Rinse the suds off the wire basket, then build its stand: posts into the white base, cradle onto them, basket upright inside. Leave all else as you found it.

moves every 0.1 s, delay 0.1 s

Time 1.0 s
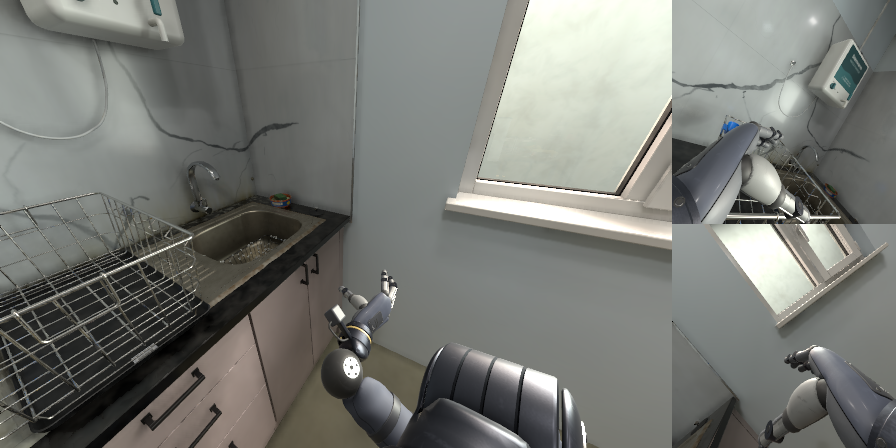C528 R521600357483514598595476520096t515488623i521606624m504606625r487607622l472604602e564639267 L398533284529518594587537466096t515512623i521394624m504394625r487393622l472396602e397609200 E451527

hold
R500499500 L500498500
R500495500e500495500 L500495500e500495500
R500490500e500489500 L500490500e501490499
R500485500e501484499 L501485500e501485499
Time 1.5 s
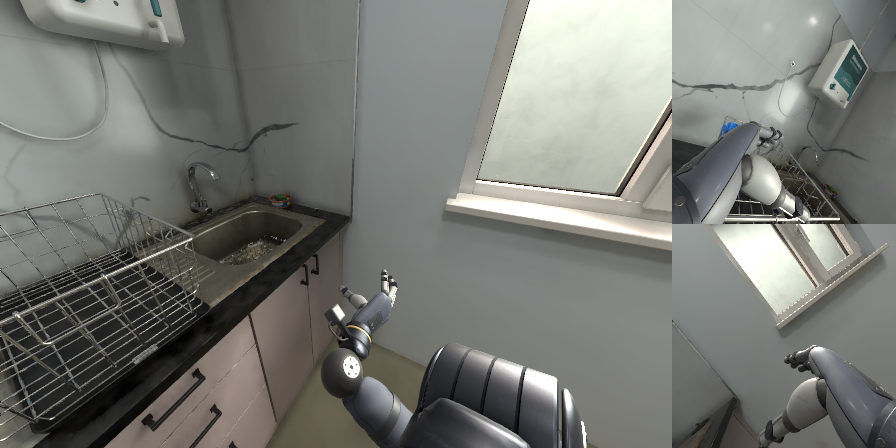C528 R521600357483514598595476520096t515488623i521606624m504606625r487607622l472604602e564640267 L398533284529518594587537466096t515512623i521394624m504394625r487393622l472396602e396609200 E451527

R500481500e501481500 L501481500e500481500
R501477500e499480501 L500477500e499478501
R500474500e497481502 L500474500e497475503
R500476500e498481501 L500476499e498477502
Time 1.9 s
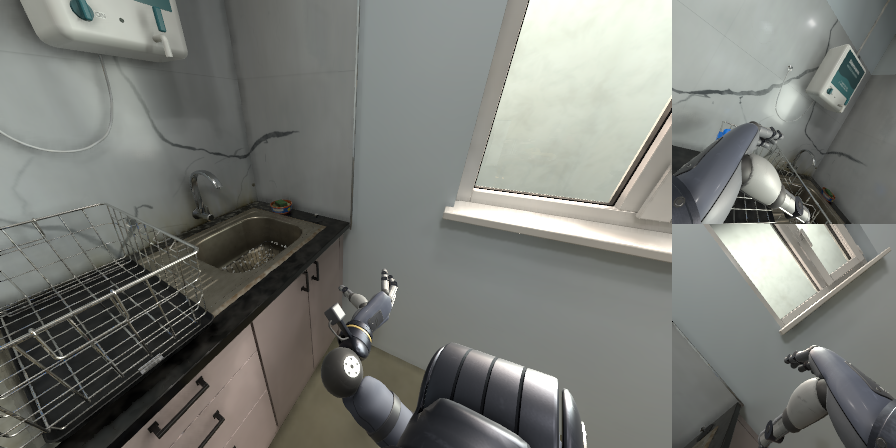C528 R521599357483514598595476520096t515488623i521606624m504606625r487607622l472604602e564640267 L398532284529518594587537466096t515512623i521394624m504394625r487393622l472396602e396609200 E451527

R500480500e500480500 L500480500e500480500
R500481500e501480499 L500481500e501481500
R500480500e500480500 L500480500e500480500
R500481500e501480500 L500481500e500481499
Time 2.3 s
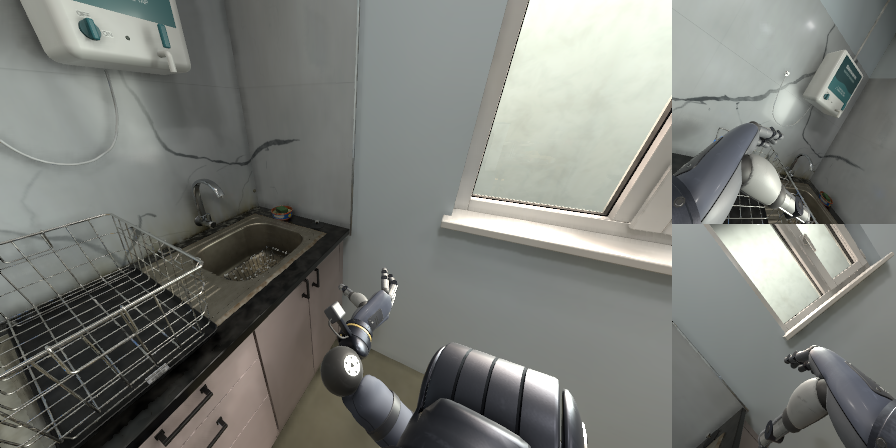C528 R521598357483514598595476520096t515488623i521606624m504606625r487607622l472604602e563641268 L398531284529518594587537466096t515512623i521394624m504394625r487393622l472396602e396608201 E451527

R500480500e500480500 L500480500e500480500
R500480500e500480499 L500481500e501481500
R500479500e500480500 L500480500e500480500
R500479499e500480500 L500479500e500479500
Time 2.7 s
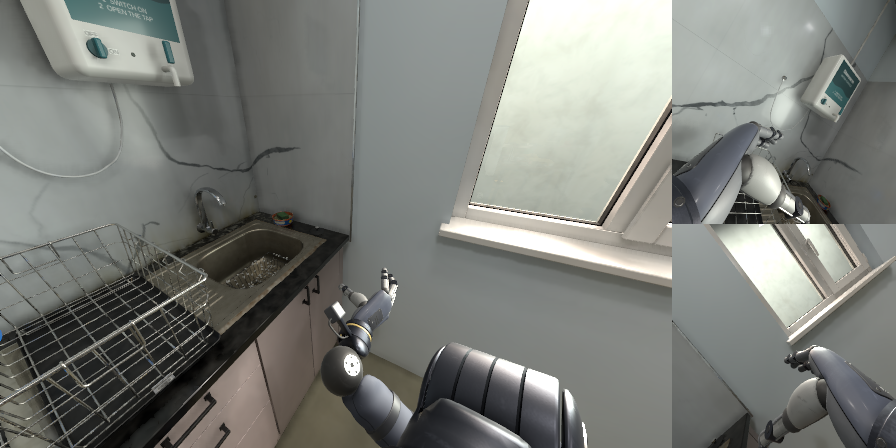C528 R521598357483514598595476520096t515488623i521606624m504606625r487607622l472604602e563641268 L398531284529518594587537466096t515512623i521394624m504394625r487393622l472396602e396608201 E451527

R500480499e501479500 L500480500e500480500
R500481500e501479500 L500480500e500480500
R500480500e500480500 L500480499e500480500
R500479500e500480500 L500480500e500480500
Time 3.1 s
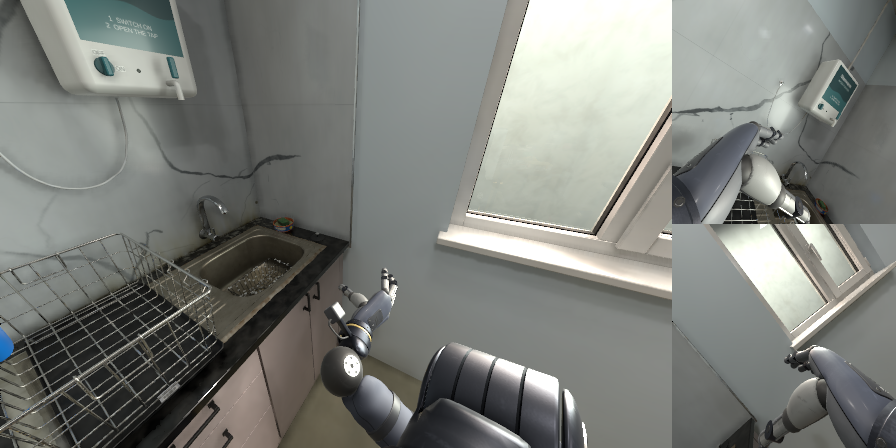C528 R521598357483514598595476520096t515488623i521606624m504606625r487607622l472604602e563641268 L398531284529518594587537466096t515512623i521394624m504394625r487393622l472396602e396608201 E451527

R500480500e500480499 L500480500e500480500
R500480500e500480499 L500480500e500480500
R501480500e501480500 L500480500e500481500
R501480500e501480500 L500480500e500480500
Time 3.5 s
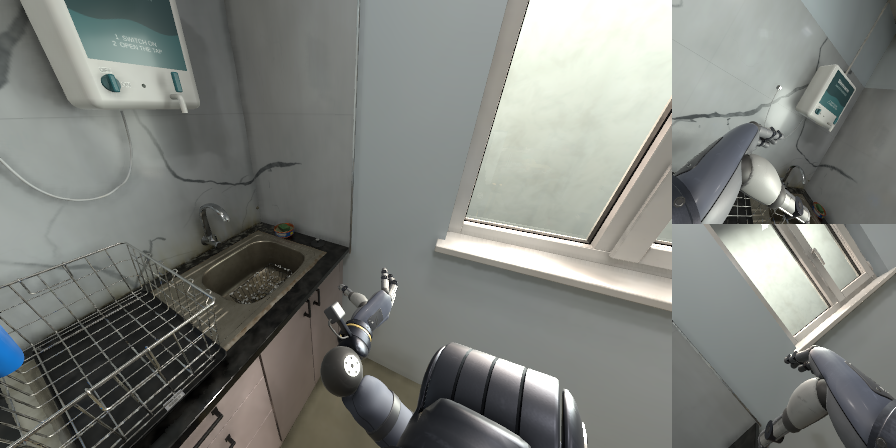C528 R521598357483514598595476520096t515488623i521606624m504606625r487607622l472604602e563641268 L398531284529518594587537466096t515512623i521394624m504394625r487393622l472396602e396608201 E451527

R500481500e500480500 L500480500e500481500
R500482500e500480499 L500481500e501481499
R500484500e502479498 L500485500e502484497
R500488500e503482498 L501489499e503488496
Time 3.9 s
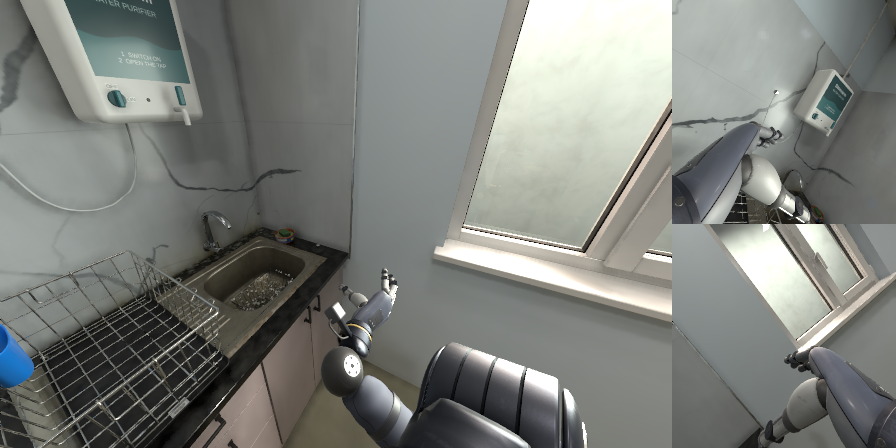C528 R521599357483514598595477520096t515488623i521606624m504606625r487607622l472604602e563641267 L398532284529518594587537466096t515512623i521394624m504394625r487393622l472396602e396608201 E451527

R500494500e502490499 L501494499e502494498
hold
hold
hold
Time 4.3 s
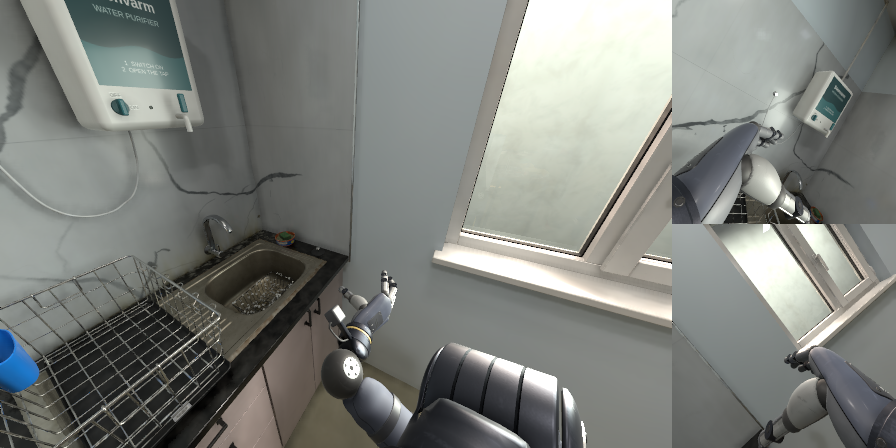C528 R521600357483514598595476520096t515488623i521606624m504606625r487607622l472604602e564639267 L398533284529518594587537466096t515512623i521394624m504394625r487393622l472396602e397609200 E451527

hold
L500499500
E505501
E523505
E551512
E584520
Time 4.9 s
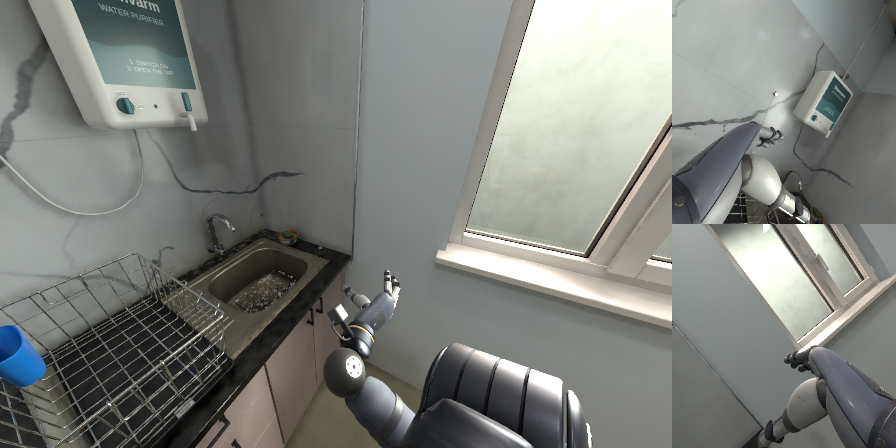C528 R525600356485514598596476517096t515488623i521606624m504606625r487607622l472604602e565639265 L400533287532518593586537464096t515512623i521394624m504394625r487393622l472396602e396608203 E453528

E613527
E635532
E649535
E653535
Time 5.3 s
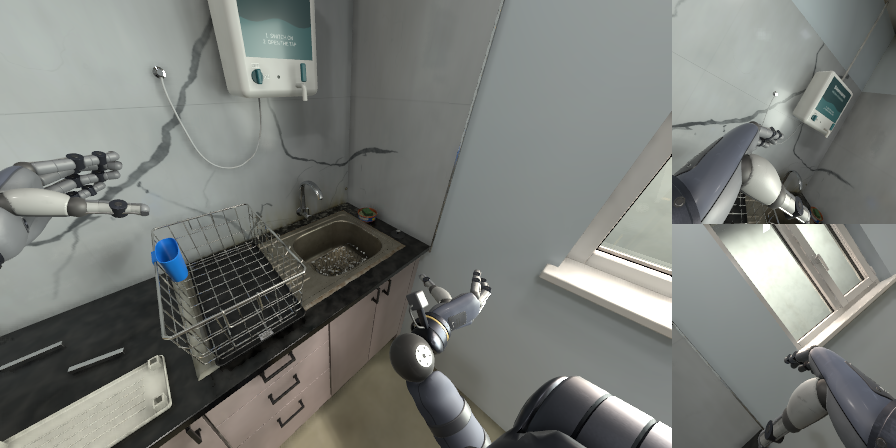C534 R579597335528514595594476475096t515488623i521606624m504606625r487607622l472604602e577636236 L437530326568518571562537431096t515512623i521394624m504394625r487393622l472396602e397606251 E478534

E647534
E631530
E607525
E576518
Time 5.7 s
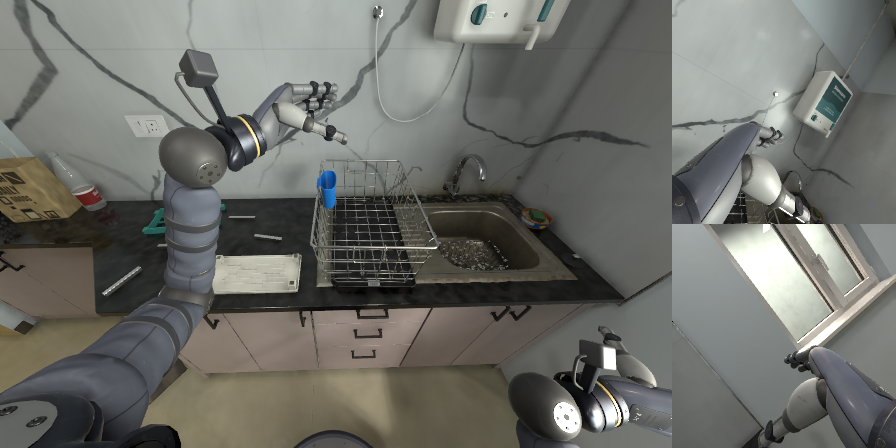C543 R631593268580514559560476424096t515488623i521606624m504606625r487607622l472604602e569633190 L511526347597518515508537407096t515512623i521394624m504394625r487393622l472396602e435602311 E515542

hold
hold
hold
hold
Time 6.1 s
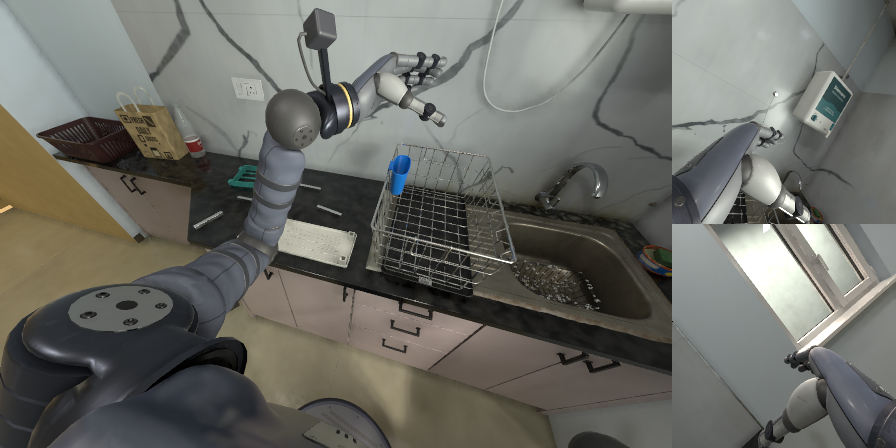C546 R637592235592514536538476411096t515488623i521606624m504606625r487607622l472604602e558631175 L542525341598518490484537408096t515512623i521394624m504394625r487393622l472396602e459601327 E530546

hold
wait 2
B499500498
B495500491
B487500478
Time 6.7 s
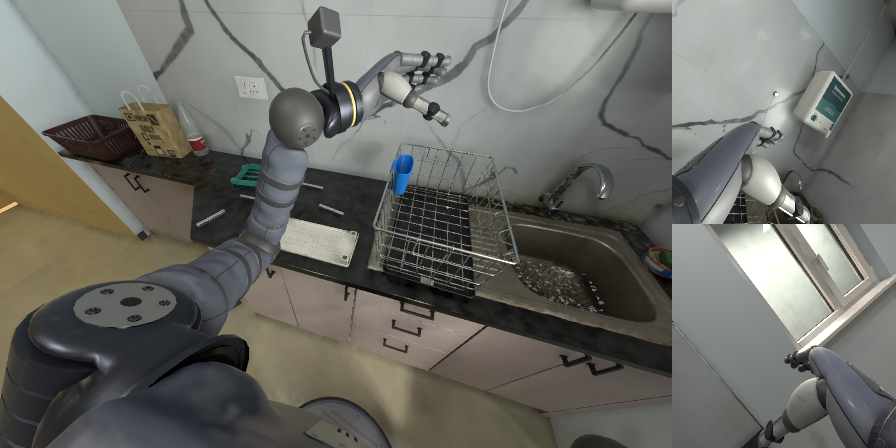C546 R637592234592514535538476410096t515488623i521606624m504606625r487607622l472604602e557631175 L543525341598518489483537409096t515512623i521394624m504394625r487393622l472396602e459600327 E530546

L500499497 B479501463
R499499495 B471501450
L500498495 B466502442
L500498497 B462502435
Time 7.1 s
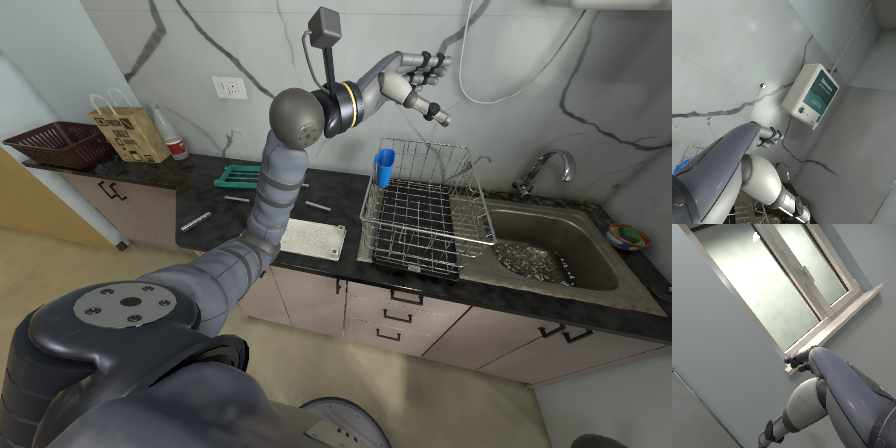C547 R637592234593514535538476410096t515488623i521606624m504606625r487607622l472604602e557631174 L543525341598518489483537409096t515512623i521394624m504394625r487393622l472396602e459600326 E530546

R499499499 B459503430
B457503428
B458503430
B460502434
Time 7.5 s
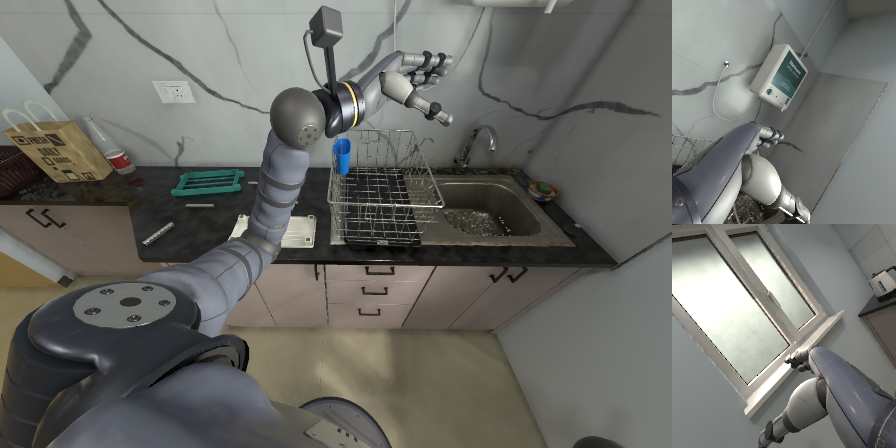C546 R637592233592514535538476410096t515488623i521606624m504606625r487607622l472604602e557631174 L543525341598518489483537409096t515512623i521394624m504394625r487393622l472396602e460600327 E530546

B464502440
B469502447
B476501458
R500501503 L500501503 B483501473
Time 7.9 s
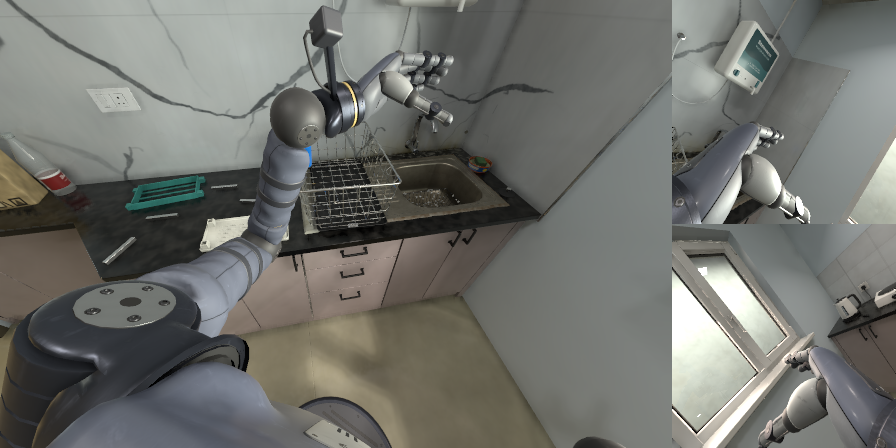C546 R637592234592513536538477410096t515488623i521606624m504606625r487607622l472604602e557631175 L543525341598518489483537409096t515512623i521394624m504394625r487393622l472396602e460600328 E530546

L499501503 B491501486
R500500504 B499501493
L499501503 B506500490
B512500478
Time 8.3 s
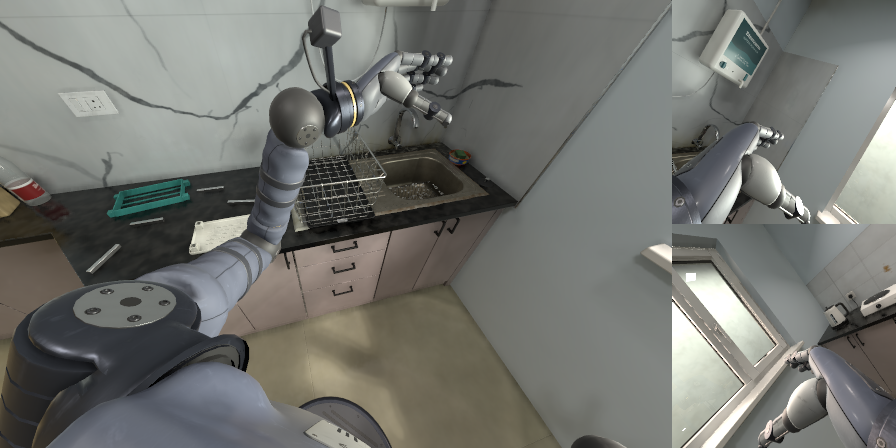C546 R637592234592513536538477410096t515488623i521606624m504606625r487607622l472604602e557631176 L543525341598518489483537409096t515512623i521394624m504394625r487393622l472396602e460600328 E530546

R502501500 L503501501 B518500466
B524500456
R502501499 B528499446
L502501501 B532498437
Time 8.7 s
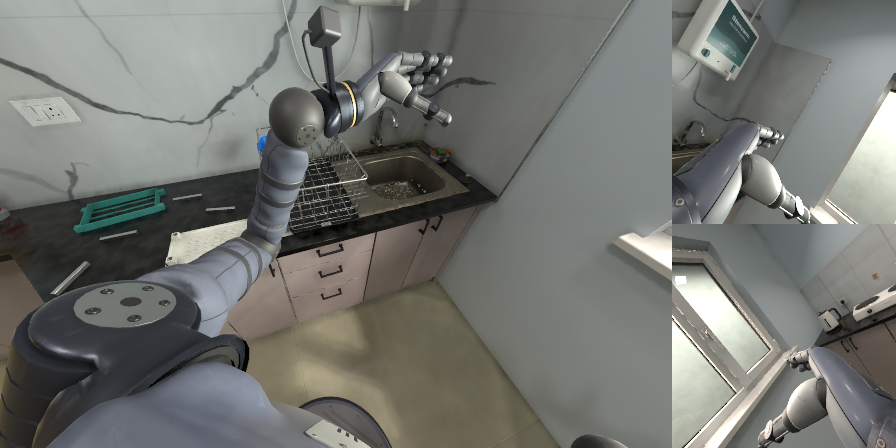C546 R637592234593513535538477410096t515488623i521606624m504606625r487607622l472604602e557631176 L543525341598518489483537409096t515512623i521394624m504394625r487393622l472396602e460600327 E530546

B536498432
L502500500 B539498428
R501500500 B541497423
L502500500 B543497420
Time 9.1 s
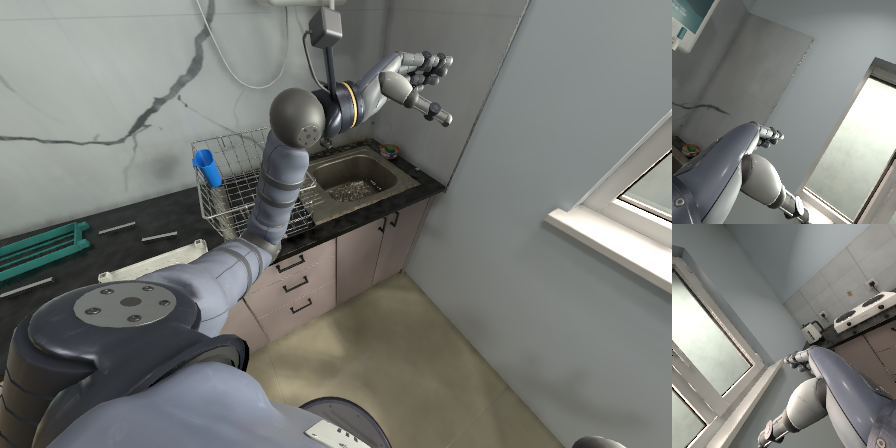C546 R637592234593513536538476410096t515488623i521606624m504606625r487607622l472604602e557631175 L543525341598518489483537409096t515512623i521394624m504394625r487393622l472396602e460600327 E530546

B543497421
B542497422
B540497424
B538497429
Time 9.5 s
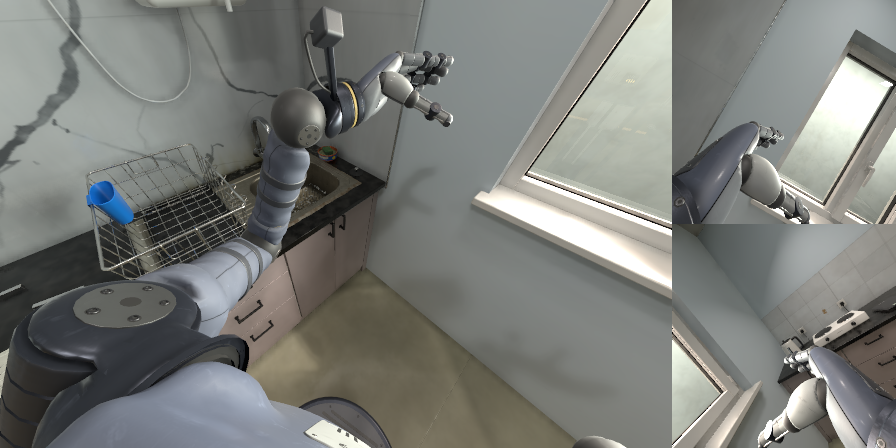C546 R637592234592514536538476411096t515488623i521606624m504606625r487607622l472604602e557631174 L543525341598518489483537409096t515512623i521394624m504394625r487393622l472396602e460600326 E530546

B535497436
B532498444
L499499499 B527498453
L498499499 B521498462
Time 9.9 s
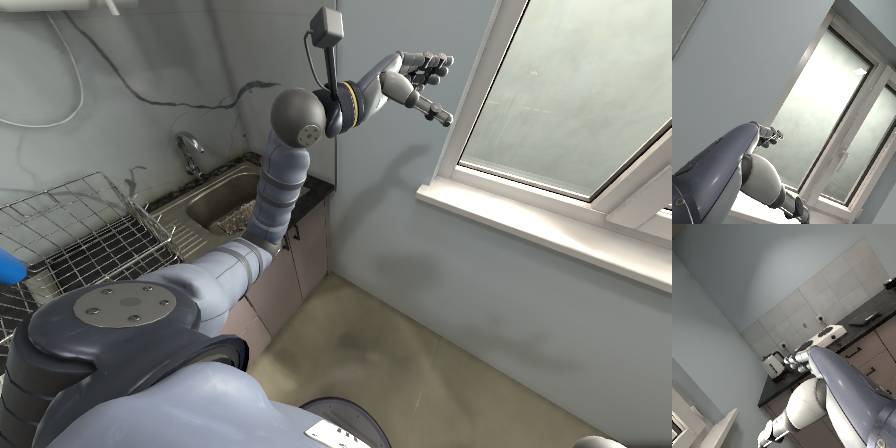C546 R637592234592514536538476411096t515488623i521606624m504606625r487607622l472604602e557631174 L543525341598518489483537409096t515512623i521394624m504394625r487393622l472396602e460600327 E530546

B515499473
R499499499 L497499497 B510499484
R498499500 L496499499
hold
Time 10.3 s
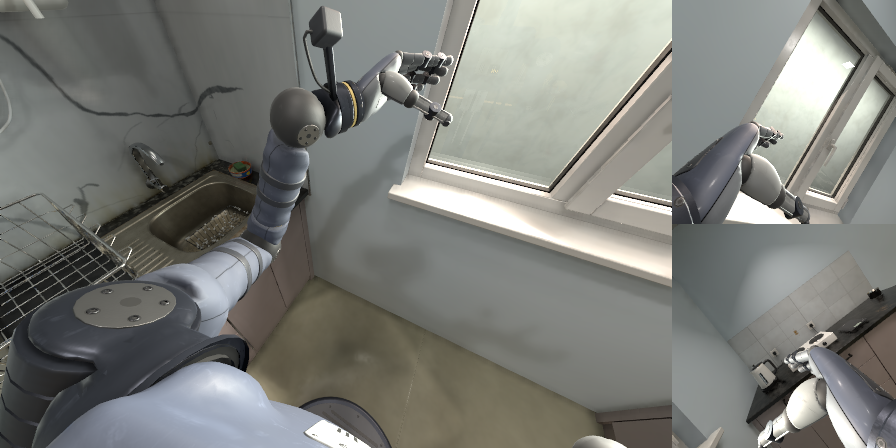C546 R637592234592514536538476411096t515488623i521606624m504606625r487607622l472604602e557631175 L543525341598518489483537409096t515512623i521394624m504394625r487393622l472396602e459600327 E530546

hold
hold
hold
hold
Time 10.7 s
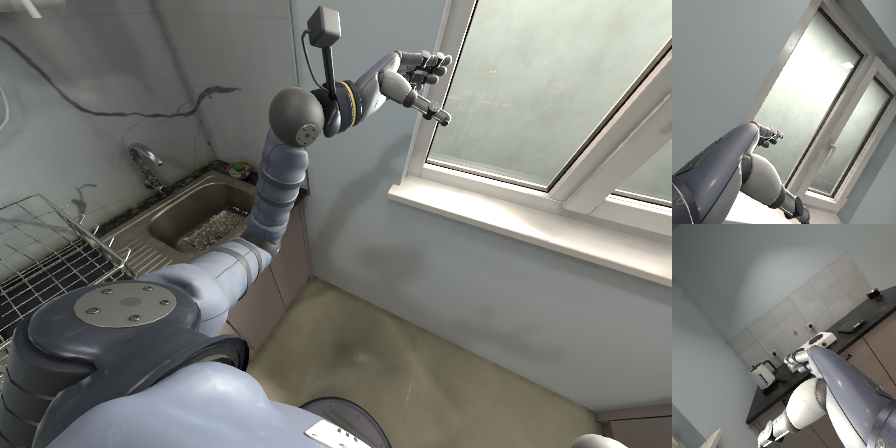C546 R637592234593514536538476410096t515488623i521606624m504606625r487607622l472604602e557631175 L543525341598518489483537409096t515512623i521394624m504394625r487393622l472396602e460600327 E530546

hold
hold
B500500500
Li499500500m500507500r500502500
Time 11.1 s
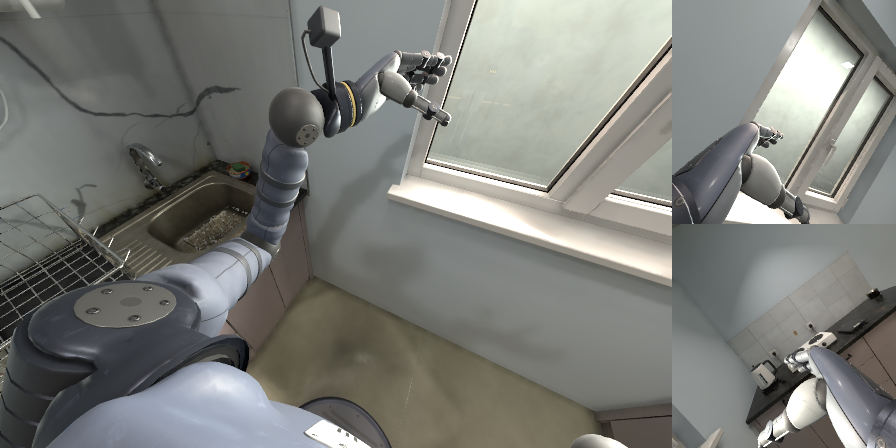C546 R637592234592514535538476410096t515488623i521606624m504606625r487607622l472604602e557631175 L543525341598518489483537409096t515512623i521394624m504394625r487393622l472396602e459600327 E530546

Li497500500m500533494r500520501l501508504
Li495500500m501555473r501551487l503537506
Li495500500m502550457r502562457l507561486
Lm502527461r502541448l506552460
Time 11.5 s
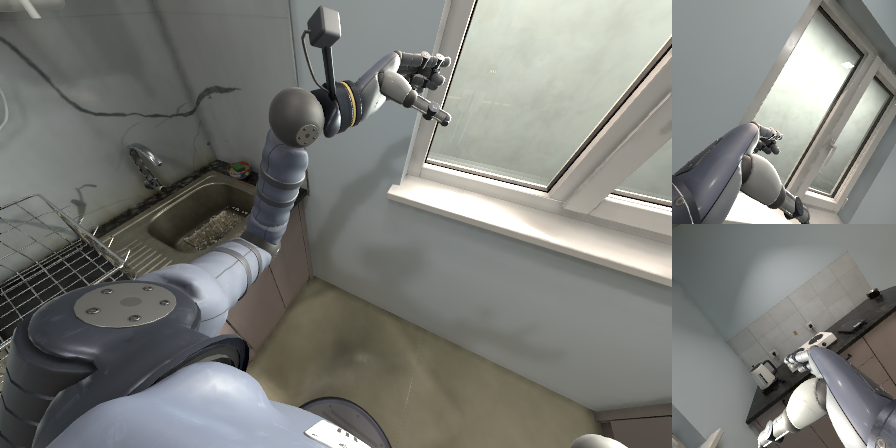C546 R637592234592514535538476410096t515488623i521606624m504606625r487607622l472604602e557631175 L543525341598518489483537409085t515512623i518395624m504430617r488419621l473410608e459600327 E530546

Ll504525456
Lm500502493l500503475
Lm500500495l501500492
Lr500500498l501500498
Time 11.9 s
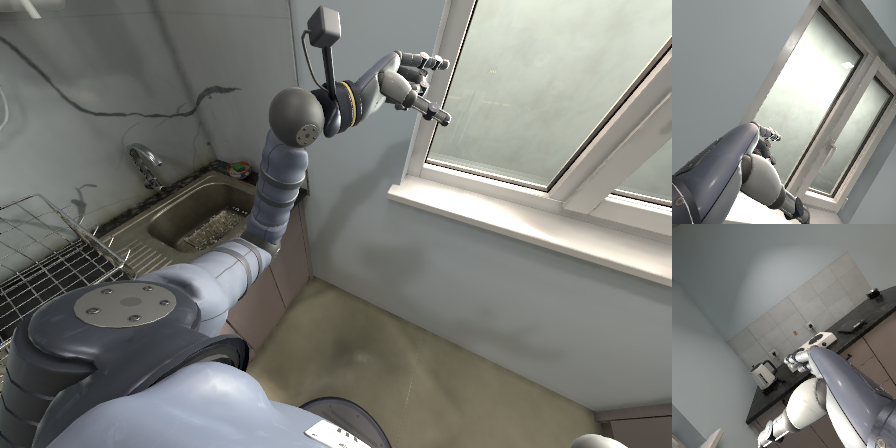C546 R637592234592514535538476410096t515488623i521606624m504606625r487607622l472604602e557631175 L543525341598518489483537409072t515512623i515395624m506457578r490460570l478461565e459600327 E530546

Lr500500498l500500498
R497503506498498502500t500508501i500492501m500492500r500492500l500494503e506499498 L500507503497498500500t500492502i500514502r500500497l500500496
R492510517495494505500t500512501i500488501m500488500r500488500l500491505e507499498 L499519510493496499500t500488502i500517502
R488516528491489509500t500512501i500487501m500488500r500488500e510499500 L498531516488493498500t500488501i500515501
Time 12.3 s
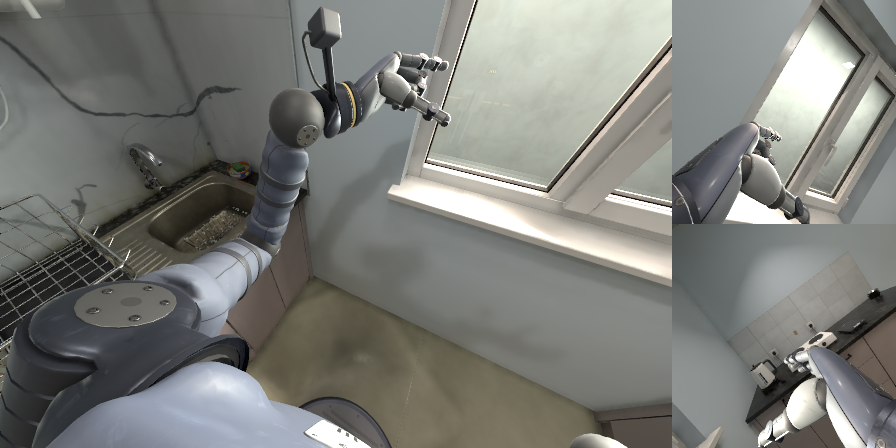C546 R637592235592515536539476411096t515490624i521603625m504604625r487605622l472603603e558631175 L543526342598517490484535408068t515511623i515398625m506456575r490460567l479461562e459601326 E530546

R484520537488486511500t500512500i500489500m500488500r500488500l501494503e510501505 L497539521485491498500t500489500i500511500
R482521541487485512500t500512500i500489500m500488500r500488500l501491503e506503511 L496544522484489498500t500491500i500504500
R480522541487484512500t500512500i500490500m500488500r500488500l501490502e503504514 L495546521484489499500t500490500i500504500
R478522541487483511500t500512500i500489500m500488500r500488500l500488501e503504513 L493547519485489499500t500497500i500504500m500500499
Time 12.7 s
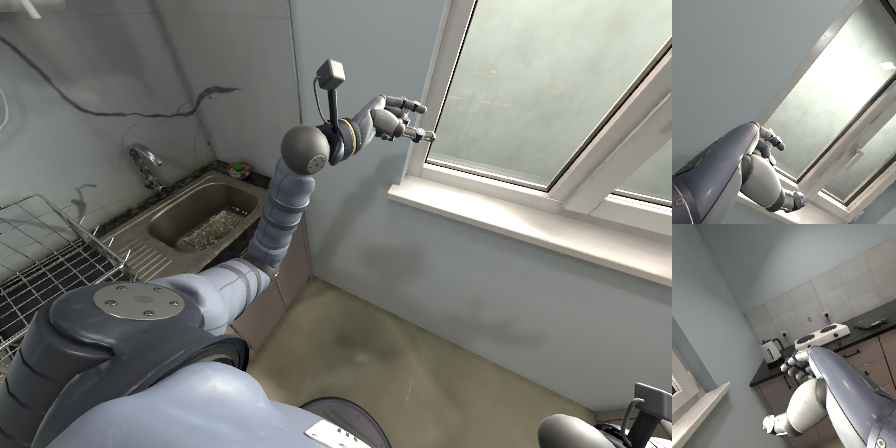C546 R630602251580536548559470425066t515506624i521586626m504588625r488588622l473592608e561632177 L542542351599513500497515401044t515495625i515416626m506456575r490460566l479461560e458613316 E530546

R477521541486482509500t500511500i500488500m500488500r500488500l499493499e504504514 L492547518487488500500t500485499i501519498m500500497r500499498l500499498
R476519541486481508500t500509500i500488500m500488500r500488500l499495498e506503515 L490547516488488500500t500498500i500501500m500501500r500499500l500499500
R475518541486480507500t500509500i500494500m500495500r500495500l499492499e507503516 L489547514488488500500t500499500i500499500m500500501r500500501l500500501
R473517540486479506500t500503500i500494500m500495500r500495500l500490500e507502516 L487547513489488501500t500504500i500491501
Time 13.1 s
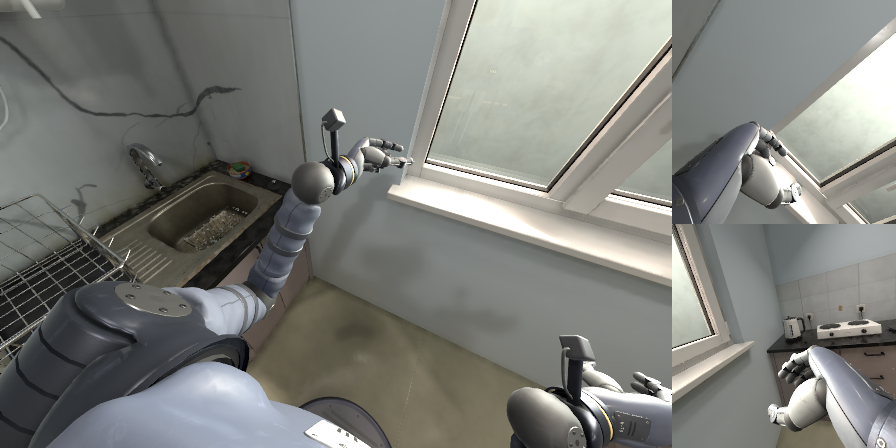C546 R620611267562555557578467447040t515519625i521574626m504574625r488574622l473579610e563633184 L539560358598513512513497401028t515485625i516427625m506456573r490460565l478461559e457623303 E530546

R471516539487479505500t500503500m500496500r500497500l500495500e508502517 L485546512490488501500i500496500
R470515539487478503500t500502499i500497499m500499499l500497500e509502518 L484546510491488501500
R468514539487478502500t501512497i500493498m500497499e510501520 L482547509492489501500e487510473
R466513538487477501500t500502500i500499500m500499500e510500521 L481546508493489501500e480506477
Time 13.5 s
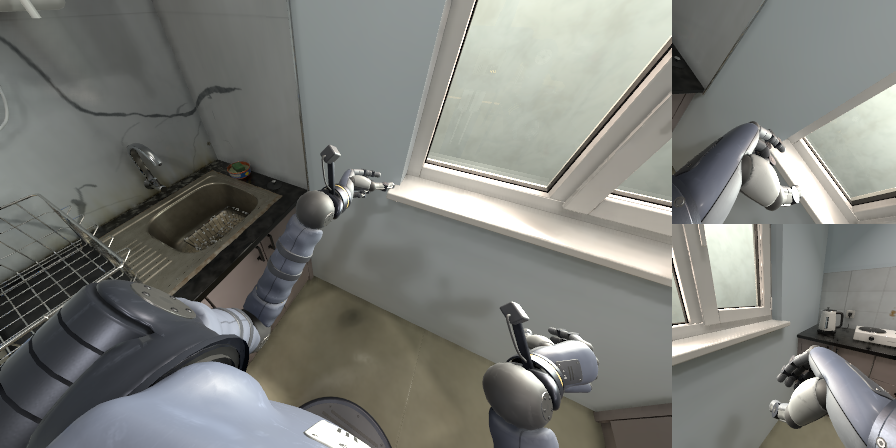C546 R605620287535573558593466486027t515525624i521566625m504567625r488567622l472570609e567634192 L531584365594518529533479408035t515488625i515419626m506456574r490460566l478461560e455630289 E530546

R465513537487476500500t501507499i500496500m500497500e511499522 L480546506493488502500e485506475
R464512536487476499500t501512497i500494498m500496499e511498523 L479546504493488502500e491506473
R463510535488475497500t500497501i500503500m500501500e517496526 L478545503494489502500e484503478
R461510534488474496500i500506501e525493528 L477544502495490503500e484502479
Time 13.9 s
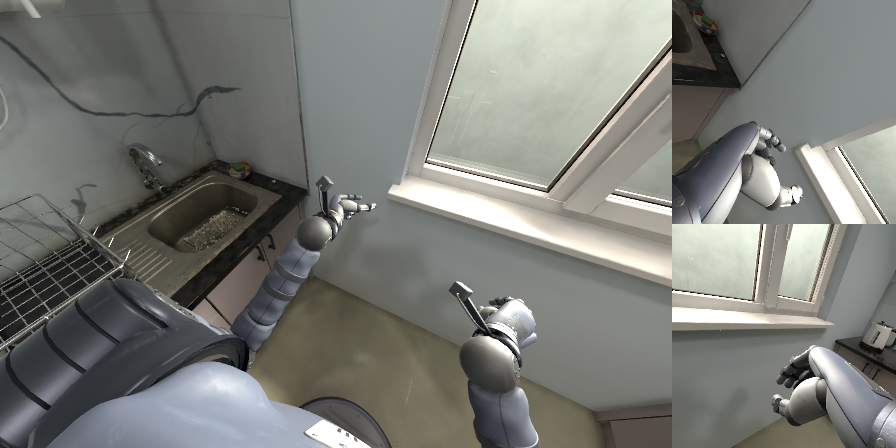C546 R589626304516585551591467527013t516535623i521560624m504564625r488567622l472569609e571634203 L522605368587524543548471418035t515488625i515418626m506456574r490460566l478461560e448633278 E530546

R459510533489474495500e522491530 L477543500495490503500e492503475
R458509532489474494500e513492531 L479538500495490502500e493501480
R457508531490473493500e516488535 L483530499496492502500e488499490
R456507531490472493500e519484538 L488520499498495501500e490499495
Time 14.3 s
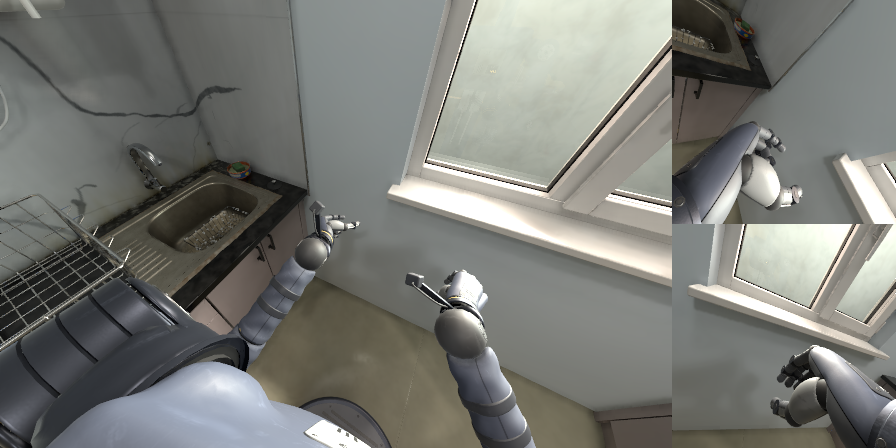C546 R573630316506591541573468560023t515528624i521566625m504566625r488567622l472569609e579631216 L513622369580530552560467427035t515488625i515418626m506456574r490460566l478461560e442634268 E530546

R456508530490472492500e512484538 L495509500499498500500
R460507526492474492500
R467505521494478493500
R477503513496485495500 L500499500
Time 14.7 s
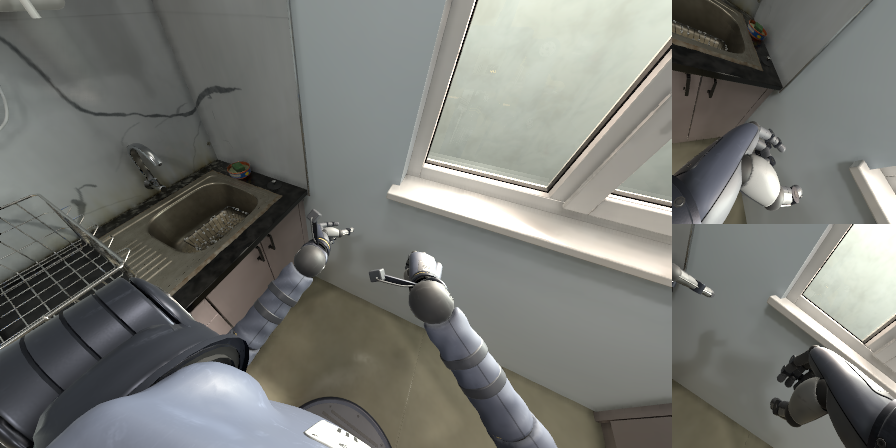C546 R553634329504596528537473589024t515528624i521566625m504567625r488567622l472569609e584624232 L508630369576532556565466432035t515488625i515418626m506456574r490460566l478461560e440633267 E530546

R490500506
hold
hold
R500500499
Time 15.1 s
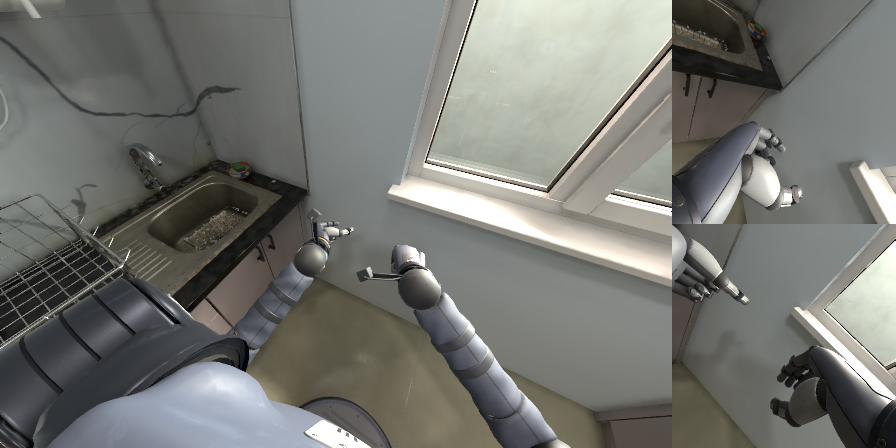C546 R545635334505597523519476595024t515528624i521566625m504567625r488567622l472569609e583622237 L509629369576532556565466432035t515488625i515418626m506456574r490460566l478461560e440633267 E530546

hold
B500500499
B502500490
B506500474
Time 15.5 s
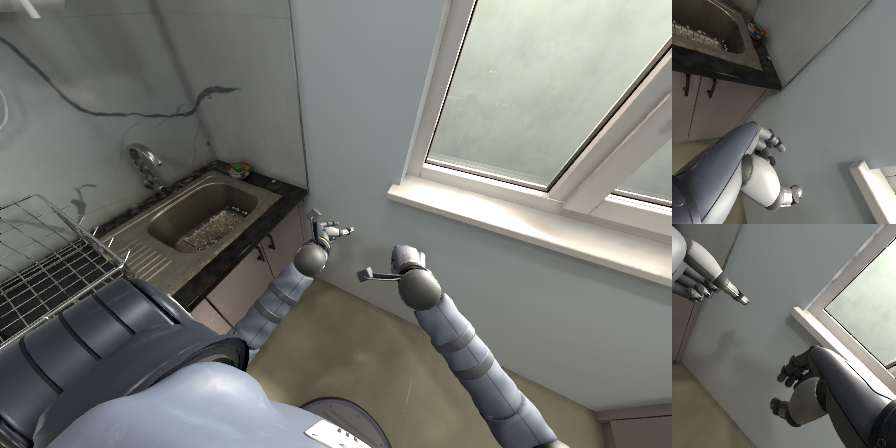C546 R545635334505597524519476595024t515528624i521566625m504567625r488567622l472569609e583622237 L509629369576532556565466432035t515488625i515418626m506456574r490460566l478461560e440633267 E530546

R502500500 L502500500 B511500457
B514499445
R503501501 L503501501 B515499439
B515499439
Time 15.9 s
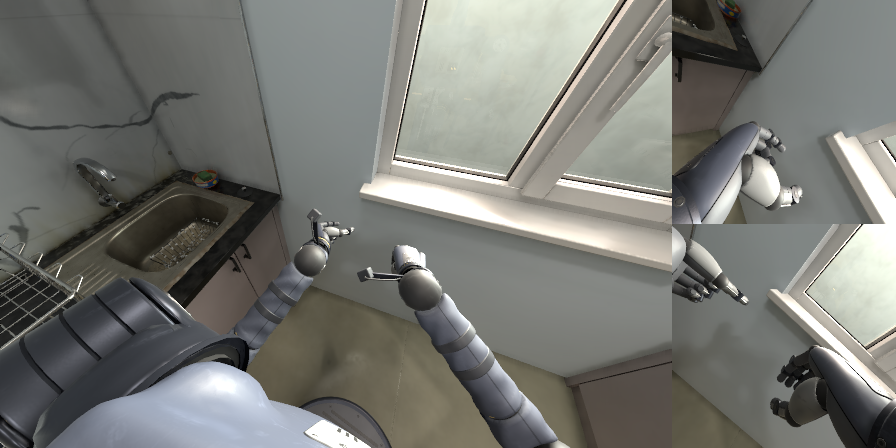C546 R545635334505597524520476595024t515528624i521566625m504567625r488567622l472569609e582622238 L509629369576532556565466432035t515488625i515418626m506456574r490460566l478461560e438633264 E530546

B514499444
B511499454
B507500469
B503500487
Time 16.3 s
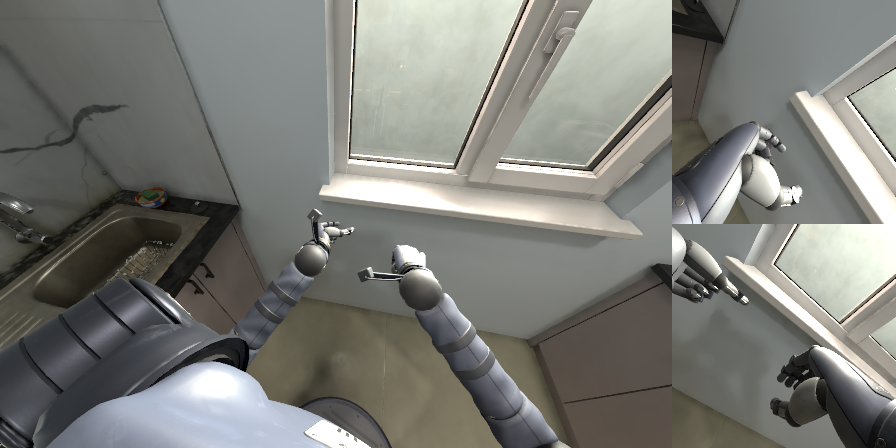C546 R545635334505597524520476595024t515528624i521566625m504567625r488567622l472569609e582622237 L509630369576532556565466432035t515488625i515418626m506456574r490460566l478461560e439633266 E530546

R497499499 L497499499 B502500501
B504500511
B507500518
B510500525
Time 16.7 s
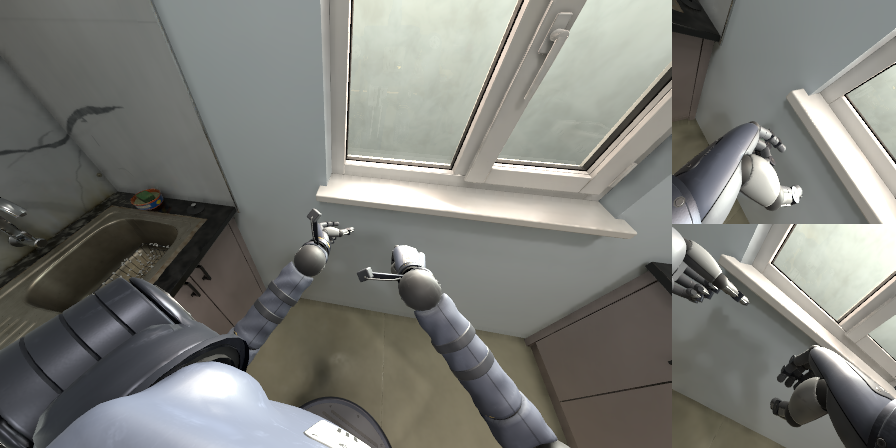C546 R545635334505597524519476595024t515528624i521566625m504567625r488567622l472569609e583622237 L509629369576532556565466432035t515488625i515418626m506456574r490460566l478461560e440634268 E530546

L500501501 B513500533
R499500501 B516500540
B519501546
L499500501 B522501553
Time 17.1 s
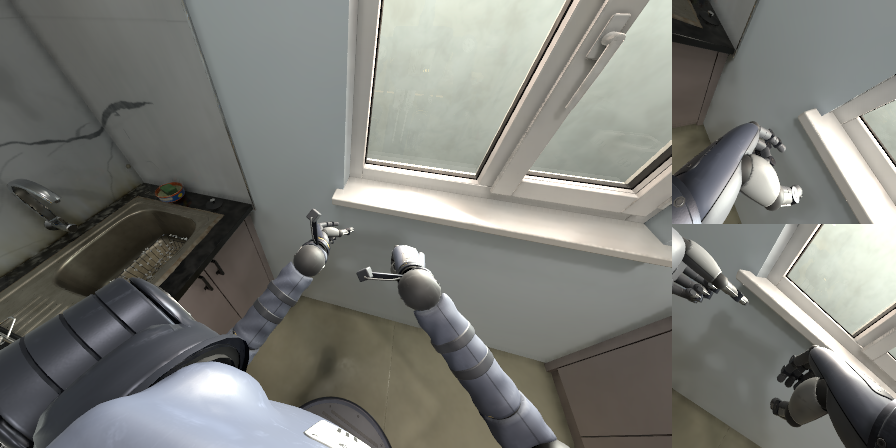C546 R545635334505597524519476595024t515528624i521566625m504567625r488567622l472569609e582622235 L508629369576532556565466432035t515488625i515418626m506456574r490460566l478461560e440633267 E530546

R500501501 B524501558
R500501501500499500500 B526501563
L499500500 B528502569
B530502574
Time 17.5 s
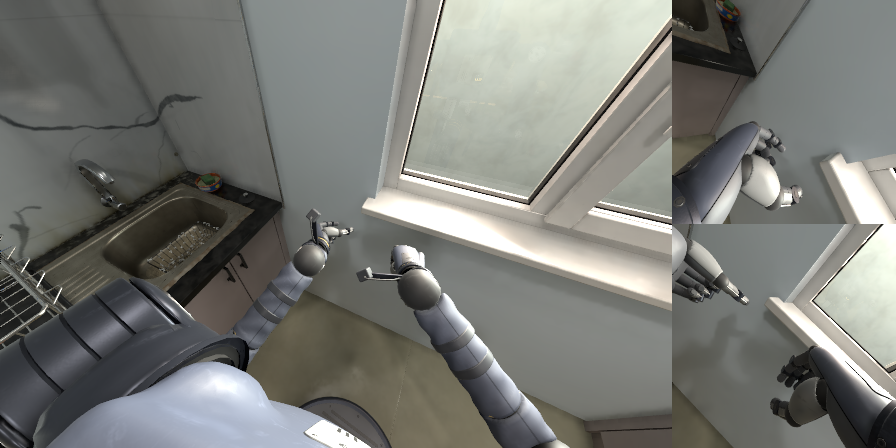C546 R545635334504597524519476595024t515528624i521566625m504567625r488567622l472569609e582622234 L508629369576532556565466432035t515488625i515418626m506456574r490460566l478461560e440633267 E530546

B531502576
B532503578
B533503581
L499500500500499500500 B534503581
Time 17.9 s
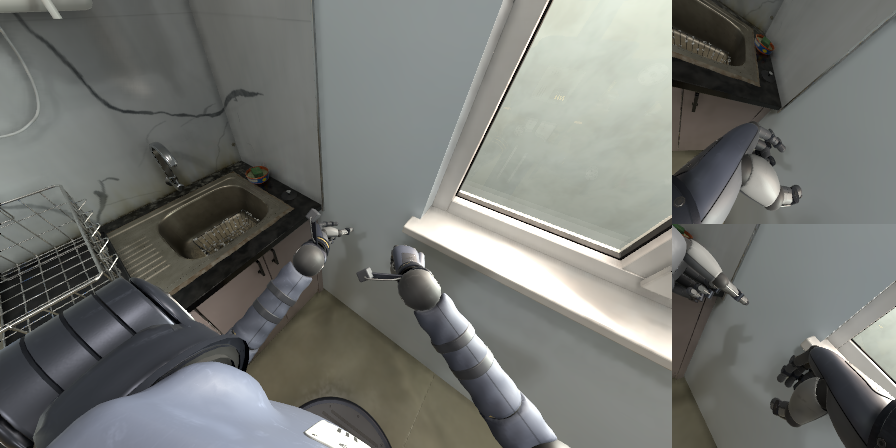C546 R545635334504597524519476595024t515528624i521566625m504567625r488567622l472569609e582622233 L508629369576532556565466432035t515488625i515418626m506456574r490460566l478461560e440633267 E530546

B534503582
B534503582
B534503581
B533503579
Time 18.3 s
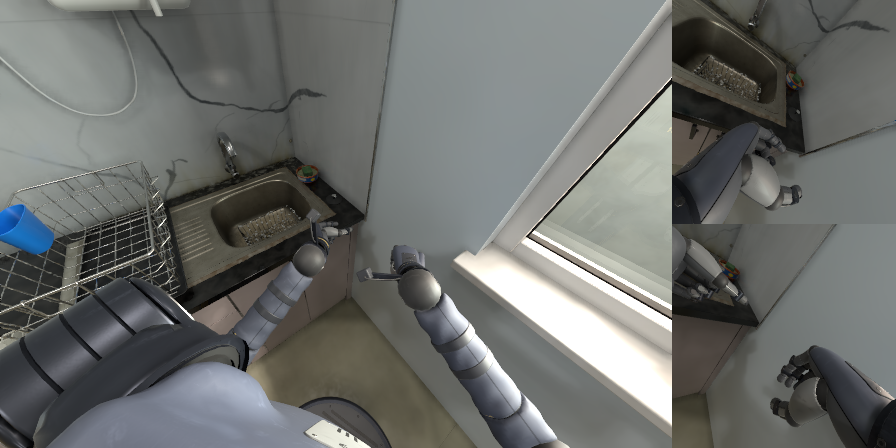C546 R545635334505597524519476595024t515528624i521566625m504567625r488567622l472569609e582622233 L508629369576532557565466432035t515488625i515418626m506456574r490460566l478461560e440633267 E530546

L500500500 B532503577
B531503574
B530503570
B529503566
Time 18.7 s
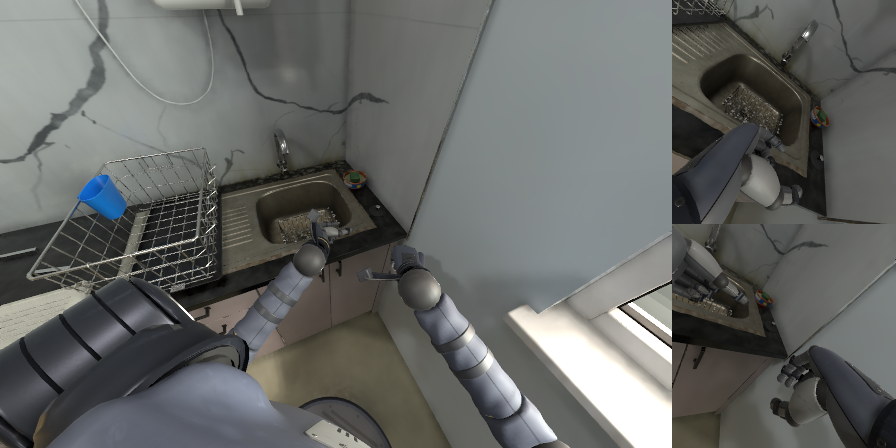C546 R545635334505597524519476595024t515528624i521566625m504567625r488567622l472569609e582622233 L508629369576532557565466432035t515488625i515418626m506456574r490460566l478461560e440633267 E530546

B527502561
B524502556
B522502552
L500499499 B520502547
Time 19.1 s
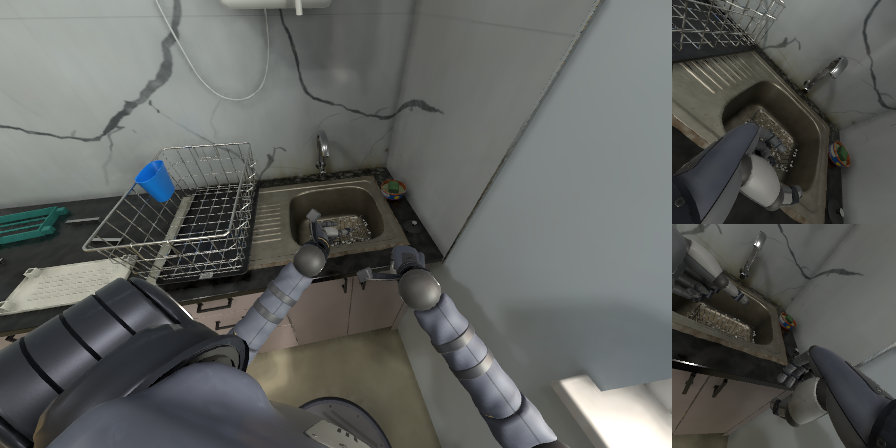C546 R545635334505597524519476595024t515528624i521566625m504567625r488567622l472569609e582622234 L508630369576532557565466432035t515488625i515418626m506456574r490460566l478461560e440633266 E530546

B517502540
L501500499 B514501533
R501499499 B511501526
L501499499 B508501521
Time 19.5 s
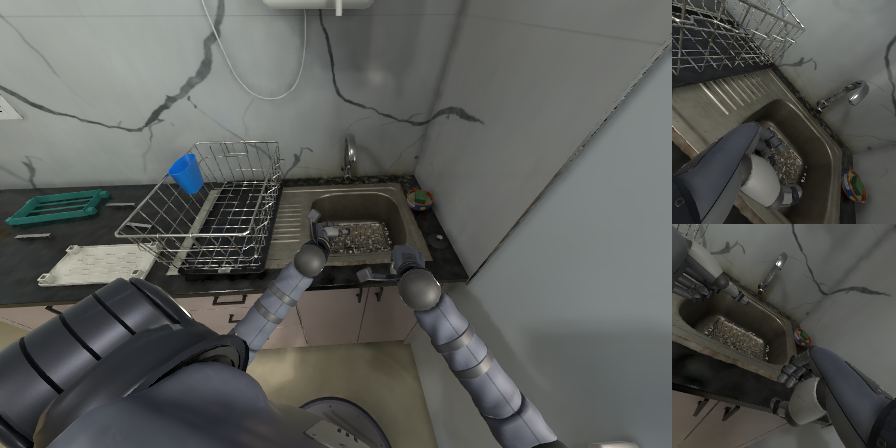C546 R545635334505597524519476595024t515528624i521566625m504567625r488567622l472569609e583622236 L508630369576532557565466432035t515488625i515418626m506456574r490460566l478461560e440633266 E530546

L501499499500501500500 B505501514
R500500499500501500500 B502501507
B507501507
B519501515
